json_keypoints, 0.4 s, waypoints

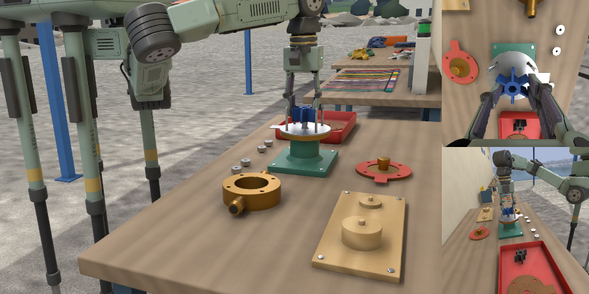R 658 12 144, 0 0 -100, -100 0 0, 47. Base. Camera 900 -967 350, -41 86 -29, 91 42 -5
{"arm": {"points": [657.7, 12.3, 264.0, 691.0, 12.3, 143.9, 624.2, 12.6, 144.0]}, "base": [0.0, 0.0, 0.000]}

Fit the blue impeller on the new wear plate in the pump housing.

{"arm": {"points": [657.7, 12.4, 253.7, 686.8, 12.4, 133.7, 628.4, 12.6, 133.8]}, "base": [0.2, 0.0, 0.000]}
